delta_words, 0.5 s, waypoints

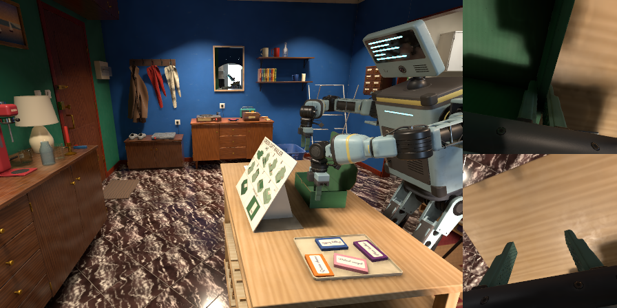R 439 377 1468, 0 100 0, 2 0 -100, 70. L 363 477 988, 1 100 0, 2 0 -100, 9. Base. Camera 1351, 0 28 96, 100 1 0

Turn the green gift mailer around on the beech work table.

R right 1 up 1 near 1 L right 76 up 1 near 14 ccw 31 close 9
